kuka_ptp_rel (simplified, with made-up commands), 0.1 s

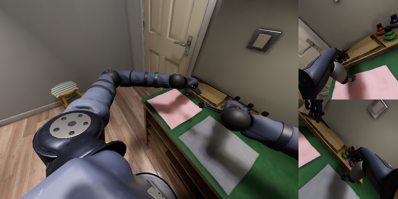R joints 93 22 -103 109 -150 84 -87, 586 -26 77, 35 -10 -93, 93 5 35, 60, tips 15 9 125, 21 84 126, 4 85 125, -12 85 122, -28 88 109. L joints 73 50 -78 107 30 -56 66, 641 177 76, 35 -9 -93, -93 9 -36, 61, tips 15 -9 124, 21 -85 125, 4 -84 125, -12 -85 122, -28 -85 110. Torso joints 577. Base. Camera 110 54 490, 52 47 -72, 67 -74 0

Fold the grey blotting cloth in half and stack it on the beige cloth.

R: PTP_REL {A1 0.26, A2 3.26, A3 0.55, A4 4.06, A5 2.02, A6 0.87, A7 0.60}
R: GRIP(61.7)
L: PTP_REL {A1 1.35, A2 -1.67, A3 -0.98, A4 2.15, A5 1.99, A6 -4.40, A7 0.77}
L: GRIP(61.6)
